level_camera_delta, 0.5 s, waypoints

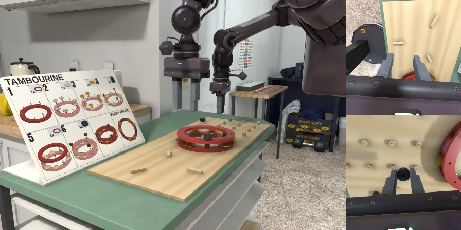R 196 241 1180, 0 100 0, -42 0 -91, 25. L 33 139 735, 0 100 0, -78 0 62, 40. Base. Camera 334, 0 22 98, 100 0 0

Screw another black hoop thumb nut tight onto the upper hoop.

R498500429500381500492 L500500500 B500500500
